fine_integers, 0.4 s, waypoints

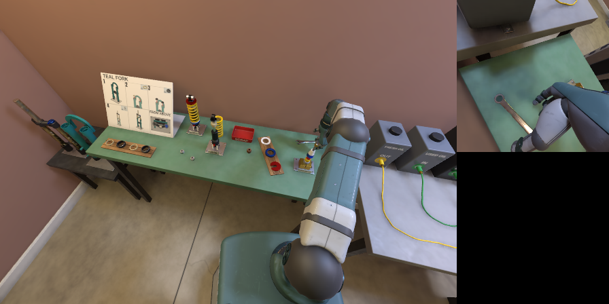R 683 -269 44, 55 9 -83, -83 -8 -56, 55, tips 15 -1 124, 15 95 126, 7 44 74. Base. Camera 15 176 798, 60 3 -80, 4 -100 0
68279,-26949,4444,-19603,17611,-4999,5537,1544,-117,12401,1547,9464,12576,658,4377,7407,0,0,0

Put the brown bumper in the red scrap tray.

66653,-19959,5726,-23377,9004,-4347,2777,1544,1795,12419,1548,7543,12527,659,4378,7419,2,0,0
